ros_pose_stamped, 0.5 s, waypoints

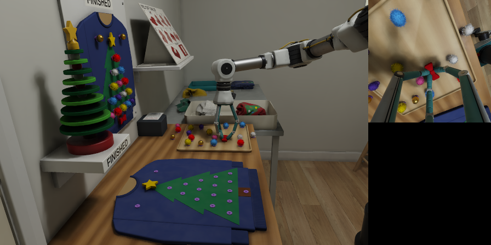R 499 -356 840, 2 12 -99, -50 86 9, 9, tips 0 -6 199, 17 10 200, -6 3 199. Base. Camera 466 717 1281, 17 -93 -32, -98 -16 -6
pose: {position: {x: 0.4993, y: -0.3562, z: 0.8405}, orientation: {x: -0.256, y: 0.965, z: 0.054, w: 0.023}}
gripper: {position: 0.0088}
thumb: {thumb_x: 0.0000, thumb_y: -0.0063, thumb_z: 0.1987}
index: {index_x: 0.0169, index_y: 0.0101, index_z: 0.1995}
middle: {middle_x: -0.0058, middle_y: 0.0027, middle_z: 0.1990}
base: {forward: 0.0000, left: 0.0000, turn_left: 0.000}

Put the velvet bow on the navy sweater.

pose: {position: {x: 0.4970, y: -0.3461, z: 0.8722}, orientation: {x: -0.256, y: 0.965, z: 0.054, w: 0.023}}
gripper: {position: 0.0000}
thumb: {thumb_x: 0.0000, thumb_y: 0.0019, thumb_z: 0.1955}
index: {index_x: 0.0038, index_y: 0.0015, index_z: 0.1952}
middle: {middle_x: 0.0049, middle_y: -0.0016, middle_z: 0.1947}
base: {forward: 0.0000, left: -0.0003, turn_left: 0.000}
